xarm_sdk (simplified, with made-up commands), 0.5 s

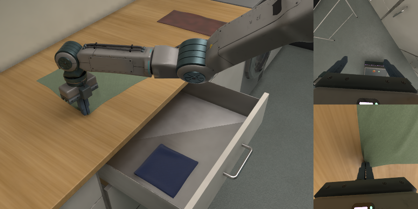R 631 -591 894, 0 0 -100, -78 -62 0, 2. L 724 239 900, 0 0 -100, 0 -100 0, 110. Camera 486 177 1534, -10 -76 -65, -99 16 -4
right.set_servo_cartesian([630.7, -590.9, 893.9, 179.9, 0.0, -51.6])
right.set_gripper_position(13)
left.set_servo_cartesian([724.2, 238.9, 900.1, -179.9, 0.1, 0.0])
left.set_gripper_position(850)

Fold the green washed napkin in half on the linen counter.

right.set_servo_cartesian([646.2, -503.8, 899.8, 179.9, 0.1, -52.7])
right.set_gripper_position(1)
left.set_servo_cartesian([724.1, 239.3, 900.0, -179.9, 0.1, 0.0])
